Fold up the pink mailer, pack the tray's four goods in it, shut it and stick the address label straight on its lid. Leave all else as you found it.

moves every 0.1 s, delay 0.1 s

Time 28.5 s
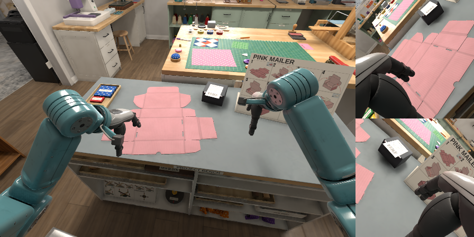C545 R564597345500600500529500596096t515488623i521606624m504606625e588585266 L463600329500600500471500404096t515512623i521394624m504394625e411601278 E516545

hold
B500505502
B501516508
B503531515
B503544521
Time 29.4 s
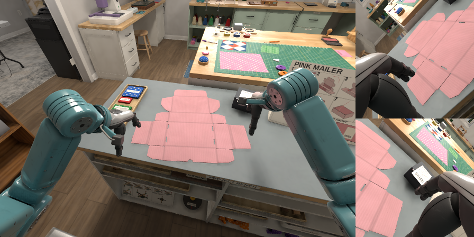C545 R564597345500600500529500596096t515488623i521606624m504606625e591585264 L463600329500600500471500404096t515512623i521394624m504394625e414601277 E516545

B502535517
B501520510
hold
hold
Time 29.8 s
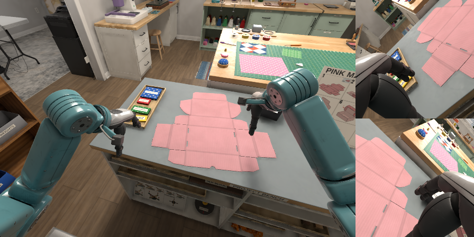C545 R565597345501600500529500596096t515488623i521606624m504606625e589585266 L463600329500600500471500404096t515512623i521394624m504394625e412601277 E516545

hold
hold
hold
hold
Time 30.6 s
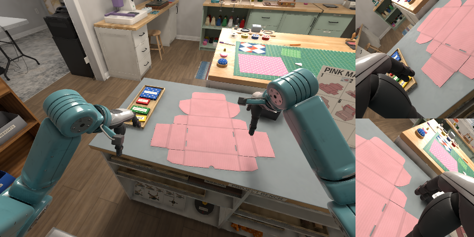C545 R565597345500600500529500596096t515488623i521606624m504606625e588585266 L463600329500600500471500404096t515512623i521394624m504394625e411601278 E516545

L505503522499496498500e514502509
L507504532498494498500e521502514
L510505539498494498500e525501518
L513506542498494498500e528499520
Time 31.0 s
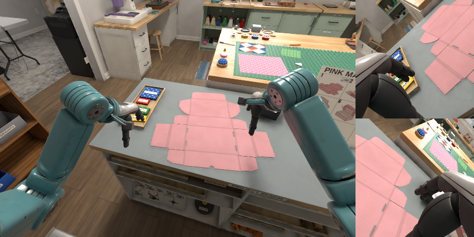C545 R564597345500600500529500596096t515488623i521606624m504606625e588585266 L465602340503600498478498402096t515512623i521394624m504394625e416602282 E516545

L516507544498494498500e532497522
L520507544498495499500e534494523
L522507541498496501500e534490523
L523505537498497502500e533488521
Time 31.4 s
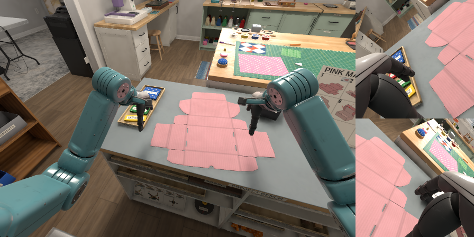C545 R564597345500600500529500596096t515488623i521606624m504606625e588585266 L473605358505600494486494401096t515512623i521394624m504394625e430600291 E516545

L523504532498498502500e531487519
L522503526498499503500e528487516
L518502519499500503500e522489512
L514501513500500503500e516492508
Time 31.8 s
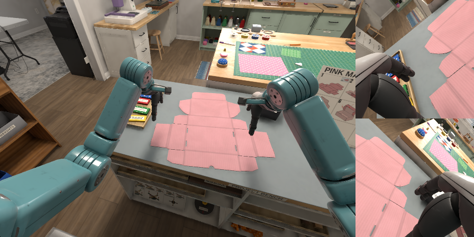C545 R564597345500600500529500596096t515488623i521606624m504606625e588585266 L482606370501599490488490401096t515512623i521394624m504394625e443594300 E516545

L508501507e509495504
L504500503
hold
hold
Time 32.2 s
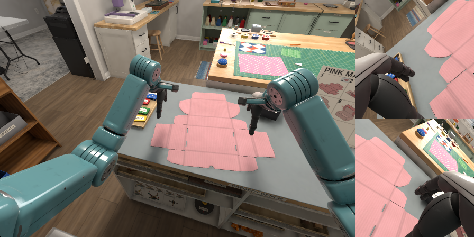C545 R564597345500600500529500596096t515488623i521606624m504606625e588585266 L485607373499599490489490401096t515512623i521394624m504394625e448592302 E516545

hold
R501500501
R505500504
R514500510499499499500e499497503
R525500516498498499500e497495505
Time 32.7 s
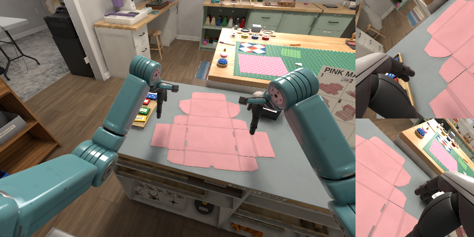C545 R566597347500600500528500596096t515488623i521606624m504606625e588584266 L485607373499599490489490401096t515512623i521394624m504394625e448592302 E516545

R534502521497497499500e497493507
R540505523497495500500e497491509
R542509521497494501500e497490509
R539513517497494501500e497490508
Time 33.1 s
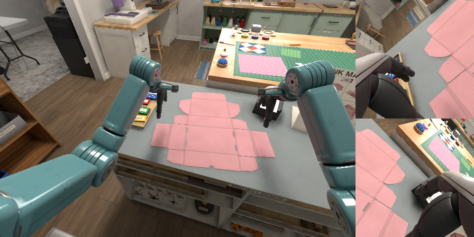C545 R581599355501600495523505597096t515488623i521606624m504606625e587581269 L485607373499599490489490401096t515512623i521394624m504394625e448592302 E516545

R533515512497494501500e497491507
R525516508497494501500e498492506
R517513505498495501500e498494505
R510508503499496501500e499497502
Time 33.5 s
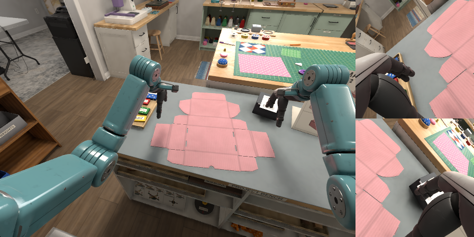C545 R594605360499599490514510598096t515488623i521606624m504606625e586577272 L485607373499599490489490401096t515512623i521394624m504394625e448592302 E516545

R504503501
hold
hold
hold
hold
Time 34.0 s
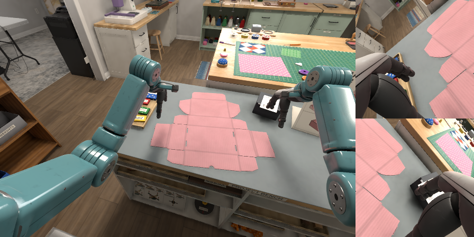C545 R596606360498599489511511599096t515488623i521606624m504606625e585576273 L485606373499599490489490401096t515512623i521394624m504394625e448592302 E516545

hold
R501500500
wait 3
R500503500 L500502501
R500510500e499511500 L500509501e503509500
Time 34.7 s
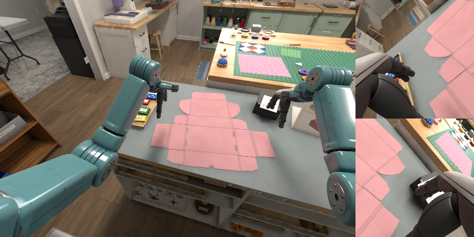C545 R596606360498599489511511599096t515488623i521606624m504606625e586576273 L485606373499599490489490401096t515512623i521394624m504394625e448592302 E516545

R500519500e500522501 L500519500499500500500e505520500
R500525501e501528502 L500525500e505527500
R500524501e501528502 L500524501e504527500
R500521499e502527502 L500520500e504525501
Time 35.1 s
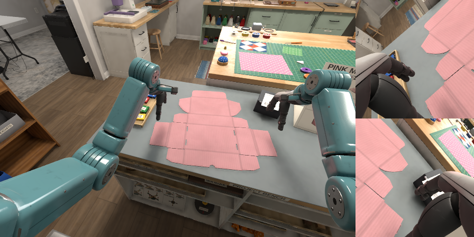C545 R595608358498599489511511599096t515488623i521606624m504606625e585578271 L484608371499599489489489401096t515512623i521394624m504394625e448594300 E516545

R500513499e503525503 L500513499e505523503
Re502514502 L500504500501500500500e504513503
R500499500 Le502504501
hold
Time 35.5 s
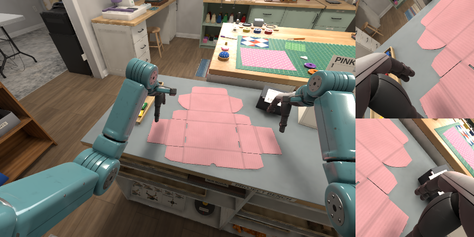C545 R594607355498599489511511599096t515488623i521606624m504606625e585580269 L484606368499599489489489401096t515512623i521394624m504394625e449595297 E516545

hold
hold
E498500
E483503
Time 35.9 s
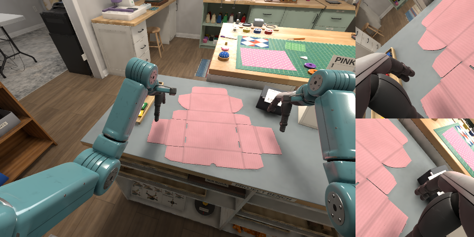C545 R594606355499599489511511599096t515488623i521606624m504606625e585580270 L484606368499599490489490401096t515512623i521394624m504394625e449595298 E516545

E458507
E439511
E439511
E459508
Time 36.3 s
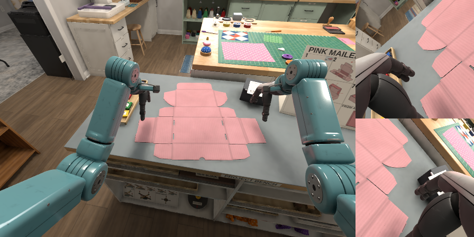C546 R576606367500599489497511599096t515488623i521606624m504606625e578579281 L464606365500599490503490401096t515512623i521394624m504394625e440594290 E508546

hold
hold
hold
hold
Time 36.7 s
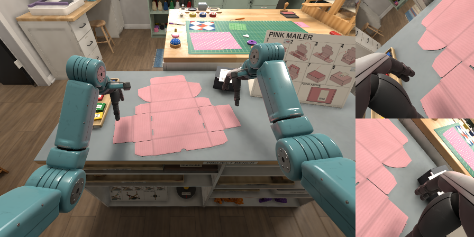C548 R556605377501599489483511598096t515488623i521606624m504606625e571579292 L446605359502599490516490402096t515512623i521394624m504394625e433594281 E500548

hold
hold
R499512503e503501499 L500512502e494502497
R499524505e505502498 L500524504e489503494
R499529506e502503498 L499529506e487503494
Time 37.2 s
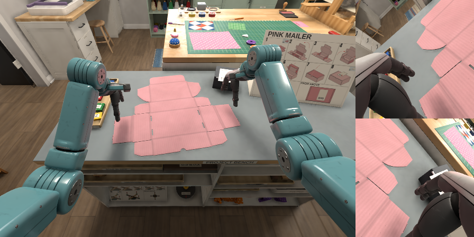C548 R555609378502599489483511598096t515488623i521606624m504606625e571579292 L446608359502599490517490402096t515512623i521394624m504394625e432594281 E500548

R499528506e498502498 L499528506e488501495
R498528506 L498529505500500500500e493502495
R498526506 L499527505e498503496
R499516504 L500517503e500503498
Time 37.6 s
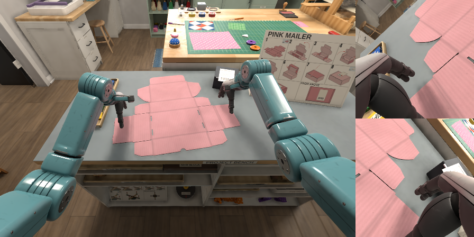C548 R555621380502599489483511598096t515488623i521606624m504606625e570579292 L445621362502599489517489402096t515512623i521394624m504394625e427595279 E500548

R500505501501501499500 L500505501500500500500e501501499
hold
R500500499500500500500
hold
